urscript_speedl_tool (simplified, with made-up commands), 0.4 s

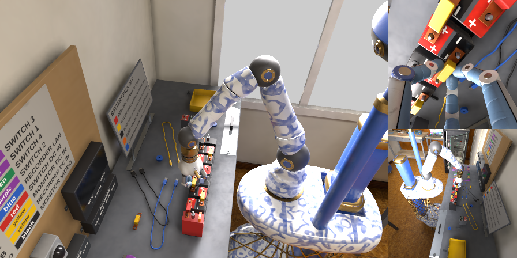R 9 951 729, 6 100 2, -99 5 8, 12, tips 0 -23 147, 5 6 144, -10 5 145. Base. Camera 1075, 1 67 74, 100 -2 0

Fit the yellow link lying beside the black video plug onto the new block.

speedl(in_tool([0.011, 0.017, -0.068, 0.00, 0.00, 0.00]), a=5)
rq_move(192)
set_thumb([0.000, -0.015, -0.001])
set_index([0.036, 0.017, 0.005])
set_middle([-0.027, 0.017, 0.002])
set_base([0.000, 0.000, 0.000])
